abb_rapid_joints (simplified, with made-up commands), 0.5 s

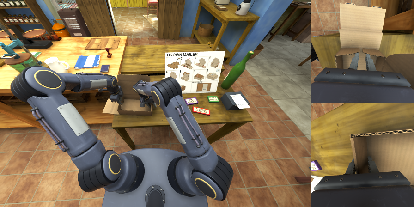R joints -43 73 -18 66 -16 66 45, 503 40 23, -1 -34 -94, 2 94 -34, 33. L joints 19 38 14 94 -38 48 -74, 510 289 66, 7 0 -100, 100 -2 7, 21. Torso joints 585. Base. Head 2 54. Camera 46 4 705, 58 2 -81, 4 -100 0
T_ROB_R: MoveAbsJ [-43.0,73.3,-18.3,66.2,-16.1,66.4,44.7], v10, fine, tool0;
T_ROB_R: g_MoveTo 33.5;
T_ROB_L: MoveAbsJ [18.8,37.6,13.8,94.5,-38.4,48.1,-74.4], v10, fine, tool0;
T_ROB_L: g_MoveTo 21.3;
Set_torso [585.3];
Set_base [0.0,0.0,0.0];
Set_head [2.0,54.4];

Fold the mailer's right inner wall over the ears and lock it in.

T_ROB_R: MoveAbsJ [-36.4,65.1,-12.4,75.1,-11.8,53.3,38.4], v80, fine, tool0;
T_ROB_R: g_MoveTo 28.5;
T_ROB_L: MoveAbsJ [19.0,41.5,13.8,90.1,-36.8,53.2,-76.2], v40, fine, tool0;
T_ROB_L: g_MoveTo 24.3;
Set_base [0.0,-0.1,0.0];
Set_head [2.1,54.4];
